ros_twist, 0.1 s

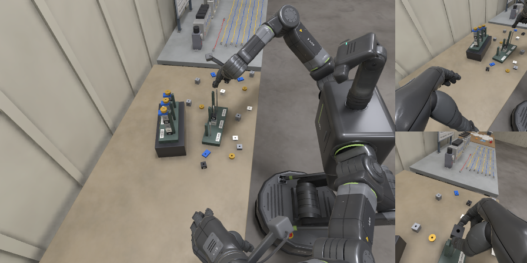R 548 -191 197, 42 -4 -91, -9 -100 1, 11, tips 15 28 124, 15 61 126, 6 45 62, -10 43 56, -22 42 51. L 436 485 334, -22 -37 -90, -87 50 0, 96, tips 15 12 123, 21 -106 124, 4 -106 125, -13 -107 122, -28 -104 102. Base. Camera 432 637 871, 17 -61 -77, -98 -18 -8

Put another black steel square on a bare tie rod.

right_twist: {linear: {x: -0.013, y: 0.044, z: 0.001}, angular: {x: -0.02, y: -0.04, z: 0.16}}
right_gripper: {position: 0.000}
right_thumb: {thumb_x: 0.000, thumb_y: 0.000, thumb_z: 0.000}
right_index: {index_x: 0.000, index_y: 0.000, index_z: 0.000}
right_middle: {middle_x: 0.000, middle_y: 0.000, middle_z: 0.000}
right_ring: {ring_x: 0.000, ring_y: 0.000, ring_z: 0.000}
right_little: {little_x: 0.000, little_y: 0.000, little_z: 0.000}
left_twist: {linear: {x: 0.000, y: 0.000, z: 0.000}, angular: {x: 0.00, y: 0.00, z: 0.00}}
left_gripper: {position: 0.096}
left_thumb: {thumb_x: 0.000, thumb_y: 0.000, thumb_z: 0.000}
left_index: {index_x: 0.000, index_y: 0.000, index_z: 0.000}
left_middle: {middle_x: 0.000, middle_y: 0.000, middle_z: 0.000}
left_ring: {ring_x: 0.000, ring_y: 0.000, ring_z: 0.000}
left_little: {little_x: 0.000, little_y: 0.000, little_z: 0.000}
cmd_vel: {linear: {x: 0.000, y: 0.000}, angular: {z: 0.00}}
